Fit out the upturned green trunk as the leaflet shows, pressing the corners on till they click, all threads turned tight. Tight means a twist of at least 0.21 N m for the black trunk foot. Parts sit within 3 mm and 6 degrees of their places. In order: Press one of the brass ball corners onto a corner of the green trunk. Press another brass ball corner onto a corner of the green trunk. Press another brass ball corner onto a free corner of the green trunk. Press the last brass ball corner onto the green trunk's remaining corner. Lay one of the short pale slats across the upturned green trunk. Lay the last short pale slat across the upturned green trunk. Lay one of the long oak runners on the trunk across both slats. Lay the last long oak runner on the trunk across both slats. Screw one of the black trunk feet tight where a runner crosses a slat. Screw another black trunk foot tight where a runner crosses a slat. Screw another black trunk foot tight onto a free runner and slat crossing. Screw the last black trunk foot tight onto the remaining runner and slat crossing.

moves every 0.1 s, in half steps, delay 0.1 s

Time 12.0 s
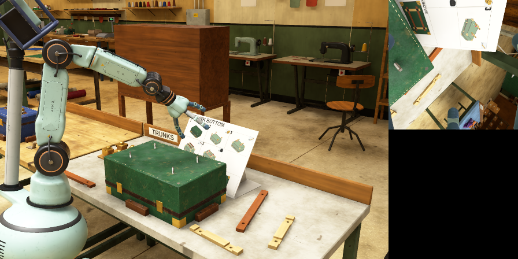C518 R499613625567571523574434489142t500418647i571541647m429541647e378539593

R453504546500502508500t500512500i490494500m510494500
R435508564499504513500t500511500i490494500m510494500
R427512568500506516500t500509499i491495499m509495499
R424520571501508518500t500506500i491495500m509495500
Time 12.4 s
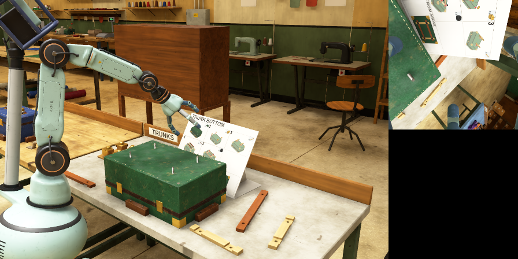C518 R488615635562575521578439487123t500430647i560535647m440535647e373538591

R424524571501508518500t500505500i490495500m510495500
R425526573499506519500t500505500i490494500m510494500
R426528572499506519500t500507500i490494500m510494500
R426534572501508520500t500508500i490494500m510494500
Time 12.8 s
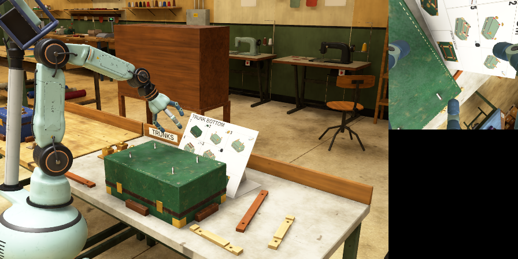C518 R471620651553583517585450482101t500437647i549528647m451528647e375538590

R426534570501508520500t500508500i490494499m510494499
R427536568499508519500t500508500i490494495m510494495
R427538568499508519500t500508500i490494491m510494491
R429540567499508519500t500509500i489493487m511493487
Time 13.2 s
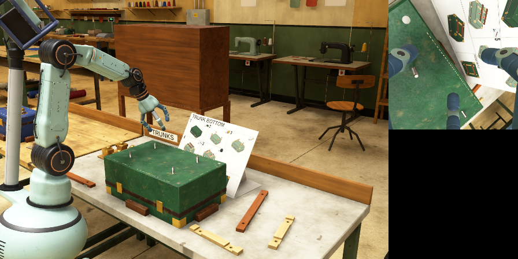C518 R455628666542590514589462477074t500447647i536521644m464521644e380539595

R428540570499508519500t500511495i490494490m510494490
R427542568499508519500t500512492i491495495m509495495
R429542567499508519500t500512488i497499498m503499498
R429544567499508519500t500513490i496498500m504498500
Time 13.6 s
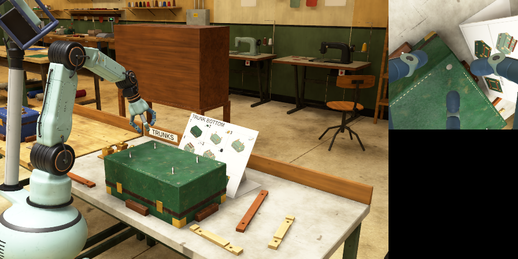C518 R438637681530595510592473471046t500462641i524514633m476514633e385543606

R431544567497508518500
R431544565497508518500t500507498
R431546565497508518500t500503501
R431548565497508518500t500500501i490494495m510494495
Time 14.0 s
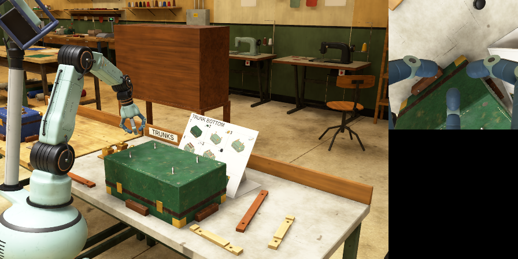C518 R422647695518598505593485466035t500473633i521513633m478512633e387549620

R431548565498508517500t500495501i499500500m501500500
R433548564498510517500t500502499
R436546561497510518500
R444542553497506513500i503501501m497501501
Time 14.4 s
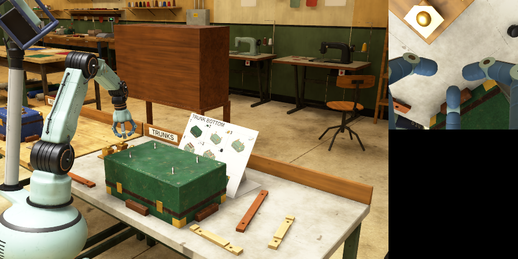C518 R408656708508600502592494460031t500471634i518511632m482511632e387555631

R454534544498504509500
R473520524i501500500m499500500
hold
hold
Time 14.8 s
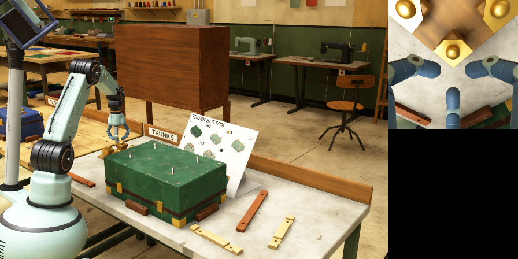C518 R398664717500600499590499457032t500475633i521512633m479512633e386563641

hold
hold
hold
R500522500
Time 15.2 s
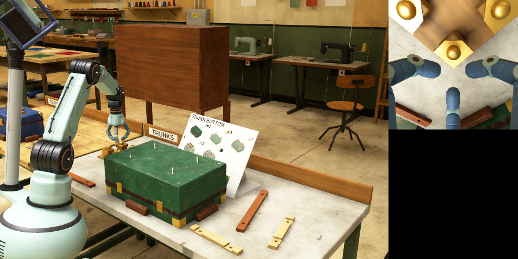C518 R398663717500600500590500457032t500475633i521512633m479512633e386563641

R500546500
R500562500
R498566501
R498554501
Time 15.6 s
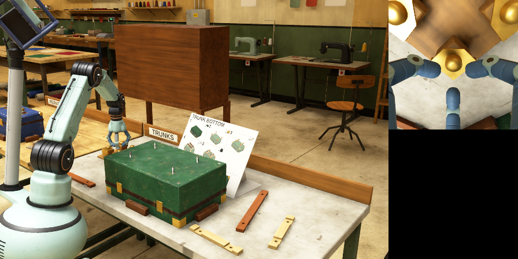C518 R398674717500600500590500457032t500475633i521512633m479512633e387566644

R500536500
R500518500
hold
R500508500
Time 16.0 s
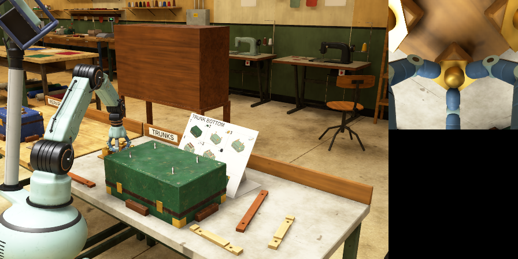C518 R398680717500600500590500457032t500476632i521512632m479512632e387569647

hold
Rt500505501i496498501m504498501
R500506500
R500502500
Rt500503500i496498500m504498500
Rt500503500i496497500m505497500
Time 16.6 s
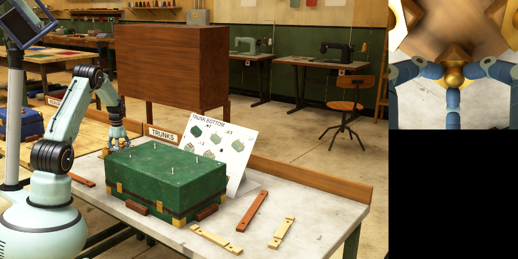C518 R398679717500600500590500457025t500480633i518511633m482510633e387569647

Rt500503500i498499500
Rt500501500i501500500m504498500
Rt500502498i495497497m504498497
Rt500508494i487492491m512493491
Rt500514490i479489484m518489484
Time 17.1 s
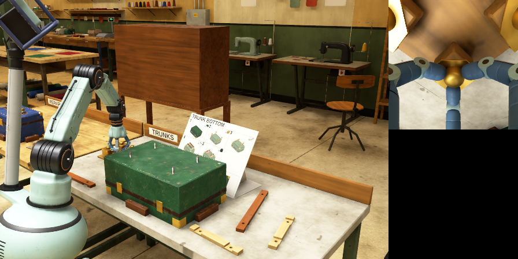C518 R398679717500600500590500457020t500482632i517510632m486508633e387569647

Rt500514490i479488483m519489483
Rt500514491i480489484m519489484
hold
R500496500
R500476500
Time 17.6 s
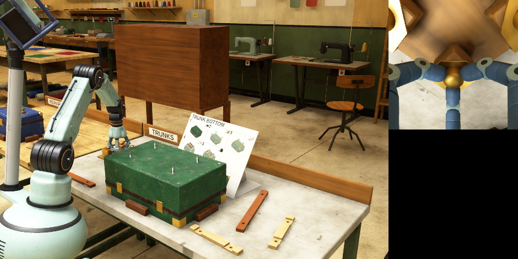C518 R398680717500600500590500457018t500483631i515509631m486508631e387569647

R501452498
R504432491
R510418483501502502500
R521416463
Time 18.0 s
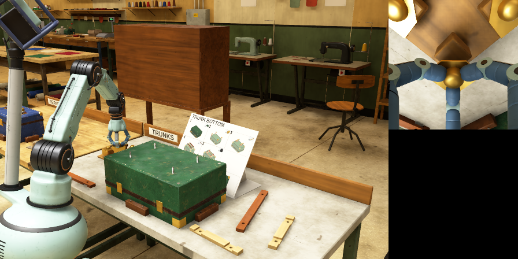C518 R399668716500600500590500457018t500483631i515509631m486508631e387564643

R531420446500500500500
R538426434
R541432424
R542440420
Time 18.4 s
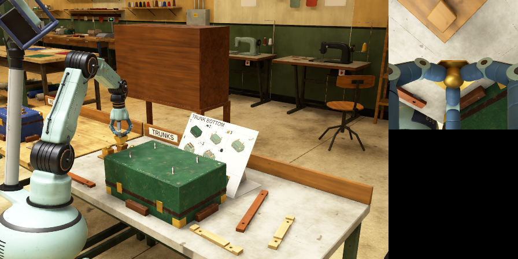C518 R406651703500600501590501456018t500483631i515509631m486508631e387554629

R544446417
R547452414
R549456414
R548460412
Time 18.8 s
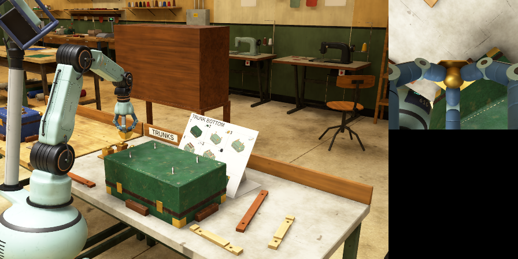C518 R416640685500600501590501456018t500483631i515509631m486508631e386545612

R550464410
R550468410
R550472410
R551474407
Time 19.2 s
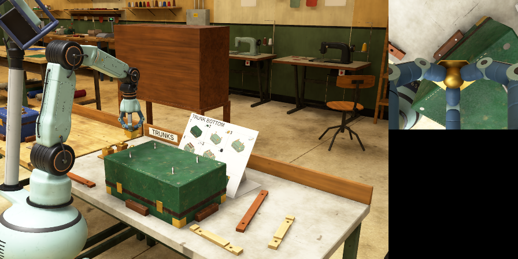C518 R426632665500600501590501456018t500483631i515509631m486508631e382540599

R551478405
R551480405
R553482407
R555486404
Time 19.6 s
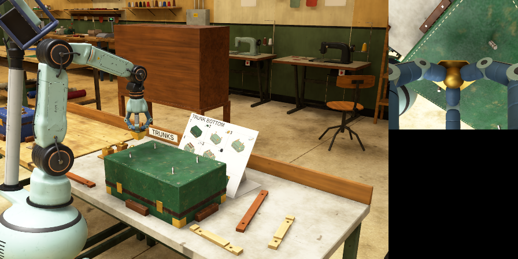C518 R437627644500600501590501457018t500483631i515509631m486508631e376538591

R553490405498502501500
R553492405
R555494404
R555496404
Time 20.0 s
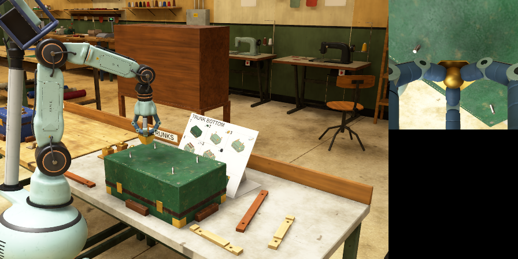C518 R449625623499600501590501456018t500483631i515509631m486508631e373538591

R554498402
R553502405
R552506403
R554508402
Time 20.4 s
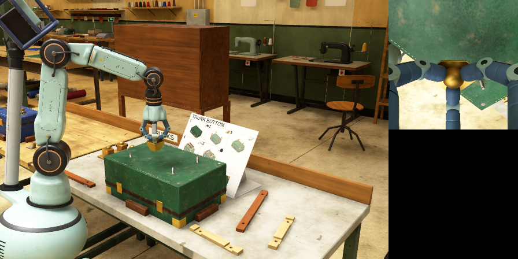C518 R460625602499600501590501456018t500483631i515509631m486508631e377539593

R554512402
R553516405
R552518403
R553524405
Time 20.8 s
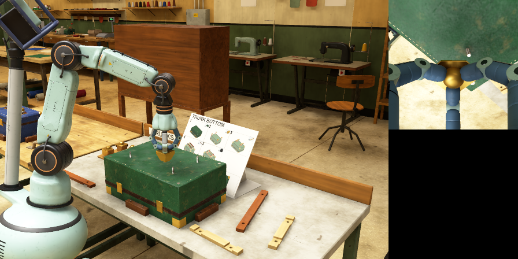C518 R471627582499600501590501456018t500483631i515509631m486508631e388541593

R551532407
R541540422
R532542442499500498500
R518528468
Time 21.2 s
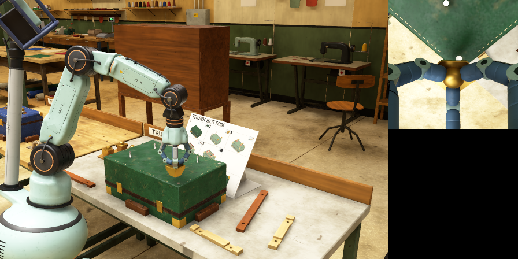C518 R482636562499600501590501456018t500483631i515509631m486508631e404545586

hold
hold
hold
R500518500498500499500
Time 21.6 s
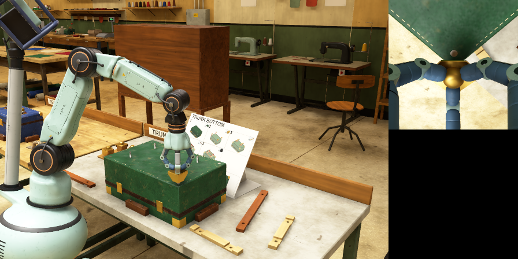C518 R482637561500600500590500456018t500483631i515509631m486508631e405546585

R501536502496500499500
R501540502
R501536502
R502528506
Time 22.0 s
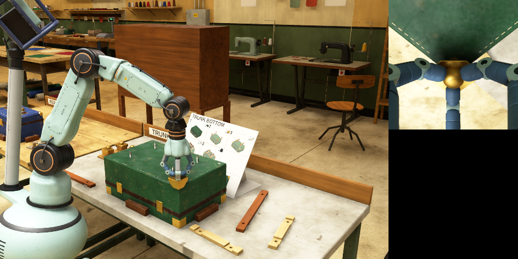C518 R483644561500600498590499456018t500483631i515509631m486508631e407547586

R500522508
R499518504
R499516502
hold
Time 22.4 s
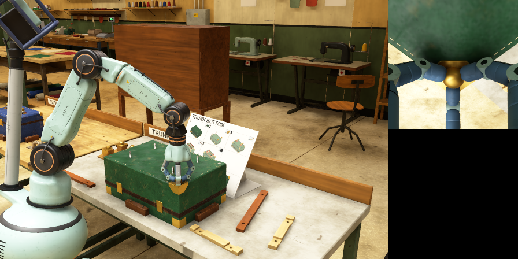C518 R483649562500600498590499456018t500483631i515509631m486508631e409547586

R500508500
hold
Ri480488484m520490484
hold
R500516500
R500524500
R500530500
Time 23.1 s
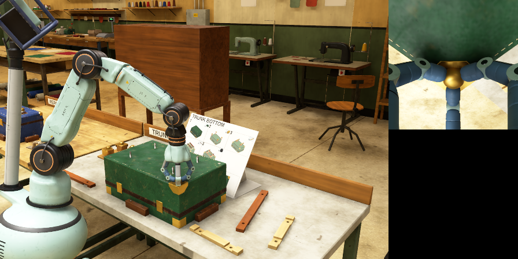C518 R483649562501600498590498456018t500483631i516509631m486508631e409548585

R500534500
R500536500
R500534500
R500524500
R500512500
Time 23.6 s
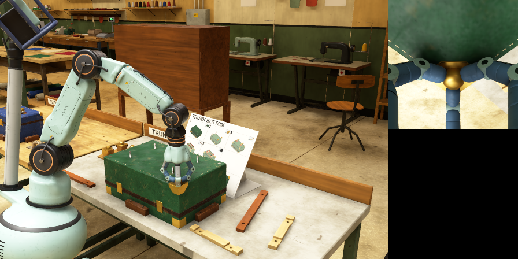C518 R483649562501600499590498456018t500483630i516509630m486508630e409548585

R500502500
R501494502
R501492502
hold
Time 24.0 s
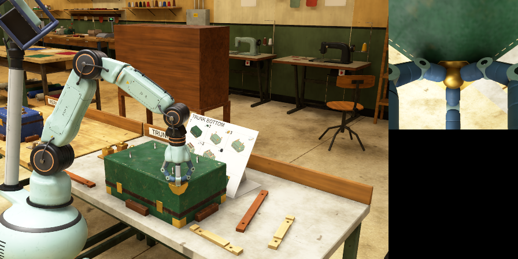C518 R483649562500600499590499456018t500483631i515509631m486508632e409548585

Rt500514490m520489483
hold
Rt500511493i484491488m516491488
Rt500504498i494497497m506497497
Rt500499500i501500500m499500500
R500496500t500497500i503502500m497502500
Rt500495499i504502499m496502499
